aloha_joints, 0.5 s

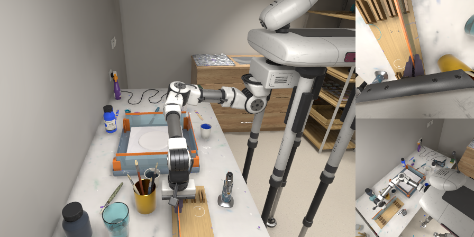R joints -1 100 -101 92 -80 79 3, 621 397 110, 0 0 -100, 100 -3 0, 3. Torso joints 659. Base. Camera 675 951 797, -8 -87 -50, -100 8 1
[-0.020, 1.748, -1.759, 1.606, -1.393, 1.380, 0.054, 0.02, 0.659, 0.000, 0.000, 0.000]

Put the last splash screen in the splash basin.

[-0.007, 1.831, -1.675, 1.594, -1.309, 1.465, 0.036, 0.00, 0.659, 0.000, 0.000, 0.000]
